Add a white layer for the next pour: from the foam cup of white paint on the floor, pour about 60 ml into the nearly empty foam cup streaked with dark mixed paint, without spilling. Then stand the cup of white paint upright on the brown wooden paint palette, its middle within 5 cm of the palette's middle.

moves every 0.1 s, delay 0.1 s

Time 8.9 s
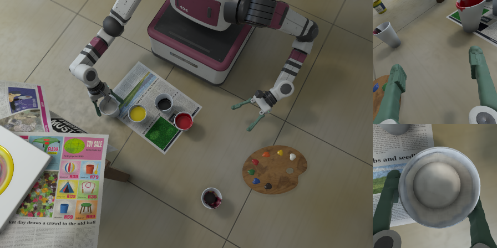C575 R412799350522591464414500449100e422750426 L554780331421537451450509586100e618740411

R502500496
hold
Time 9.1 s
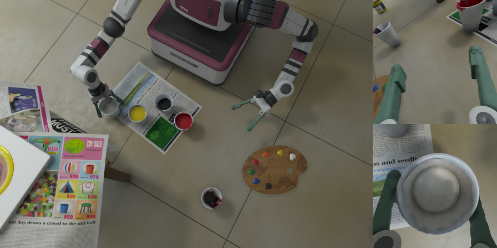C575 R412799349522591464414500449100e423750425 L554780331421537451450509586100e618740411

hold
R500500500
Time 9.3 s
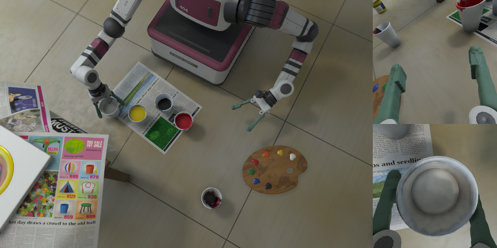C575 R412799349522591464414500449100e423750424 L554780331421537451450509586100e618740411

hold
R500500500500500500494
hold
R500501499
hold
